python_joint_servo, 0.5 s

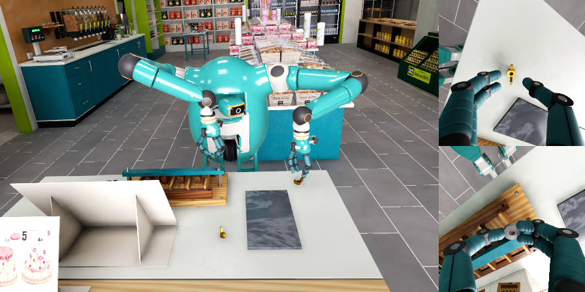R joints 119 48 -102 125 98 -61 36, 336 -59 131, 0 2 -100, 50 87 2, 16, tips 0 -19 129, 12 15 130, -12 15 131. L joints 62 84 -63 129 -100 76 90, 347 291 58, 1 0 -100, 88 47 1, 36, tips 0 27 145, 12 -26 146, -12 -26 146. Torso joints 467. Base. Camera 1518 65 696, -91 -7 -40, -5 100 -5
right.servo_j([2.071, 0.845, -1.784, 2.182, 1.716, -1.072, 0.620])
right.gripper.move(0.016)
right.move_thumb(0.000, -0.019, 0.129)
right.move_index(0.012, 0.015, 0.130)
right.move_middle(-0.012, 0.015, 0.131)
left.servo_j([1.085, 1.464, -1.103, 2.257, -1.753, 1.334, 1.568])
left.gripper.move(0.036)
left.move_thumb(0.000, 0.027, 0.145)
left.move_index(0.012, -0.026, 0.146)
left.move_middle(-0.012, -0.026, 0.146)
torso.move(0.467)
base.move(0.000, 0.000, 0.000)

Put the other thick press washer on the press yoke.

right.servo_j([2.045, 1.263, -1.880, 2.330, 1.688, -1.106, 0.333])
right.gripper.move(0.002)
right.move_thumb(0.000, -0.015, 0.127)
right.move_index(0.012, 0.011, 0.129)
right.move_middle(-0.012, 0.010, 0.128)
left.move_thumb(0.000, 0.028, 0.145)
